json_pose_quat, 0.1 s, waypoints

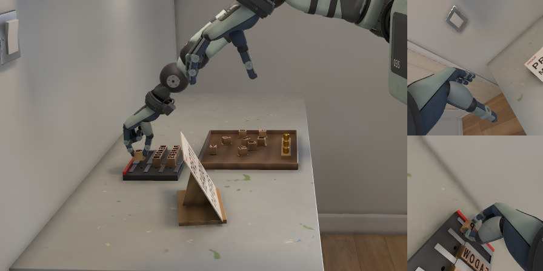R 675 -262 60, -2 -1 -100, 98 -21 -1, 7, tips 14 25 104, 14 52 105, 6 38 53, -9 36 47. L 521 213 328, 0 0 -100, -100 0 0, 81, tips 13 10 103, 18 -89 104, 3 -89 105, -11 -90 102. Base. Camera 642 1304 540, -8 -96 -28, -100 9 -4
{"right": {"position": [0.675, -0.262, 0.060], "rotation": [0.000, -0.778, -0.628, 0.011], "gripper": 0.007, "thumb": [0.014, 0.025, 0.104], "index": [0.014, 0.052, 0.105], "middle": [0.006, 0.038, 0.053], "ring": [-0.009, 0.036, 0.047]}, "left": {"position": [0.521, 0.213, 0.328], "rotation": [0.001, 0.707, -0.707, -0.001], "gripper": 0.081, "thumb": [0.013, 0.010, 0.103], "index": [0.018, -0.089, 0.104], "middle": [0.003, -0.089, 0.105], "ring": [-0.011, -0.090, 0.102]}, "base": [0.000, 0.000, 0.000]}

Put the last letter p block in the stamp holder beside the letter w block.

{"right": {"position": [0.675, -0.264, 0.054], "rotation": [-0.036, -0.772, -0.634, -0.009], "gripper": 0.000, "thumb": [0.015, 0.039, 0.100], "index": [0.015, 0.040, 0.101]}, "left": {"position": [0.520, 0.213, 0.329], "rotation": [0.000, 0.707, -0.707, 0.000]}, "base": [0.001, 0.000, 0.000]}
